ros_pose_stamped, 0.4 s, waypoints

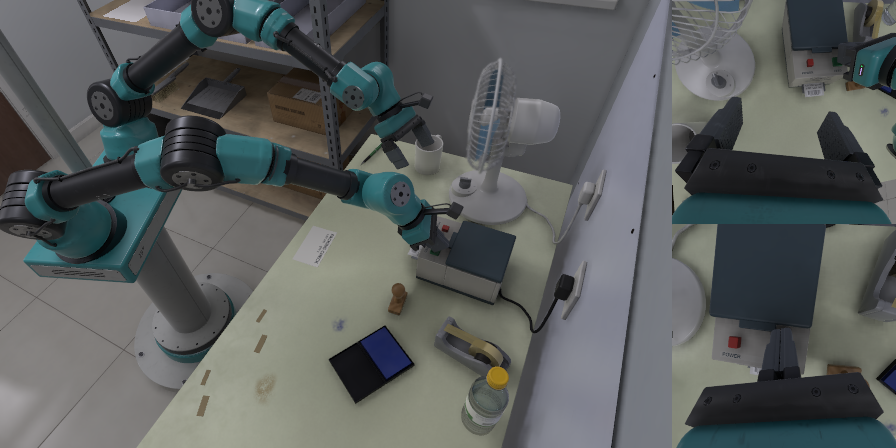R 924 -156 123, 61 -4 -79, -7 -100 0, 0. L 860 44 224, 54 -39 -75, -57 -82 1, 94. Camera 839 -784 908, -15 64 -75, 99 13 -9
right_pose: {position: {x: 0.9241, y: -0.1559, z: 0.1228}, orientation: {x: 0.946, y: -0.034, z: 0.322, w: 0.012}}
right_gripper: {position: 0.0000}
left_pose: {position: {x: 0.8600, y: 0.0439, z: 0.2241}, orientation: {x: 0.892, y: -0.277, z: 0.338, w: 0.111}}
left_gripper: {position: 0.0935}

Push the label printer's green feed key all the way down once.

right_pose: {position: {x: 0.8745, y: -0.1676, z: 0.1939}, orientation: {x: 0.951, y: -0.034, z: 0.308, w: 0.012}}
right_gripper: {position: 0.0529}
left_pose: {position: {x: 0.8600, y: 0.0437, z: 0.2242}, orientation: {x: 0.893, y: -0.277, z: 0.338, w: 0.111}}
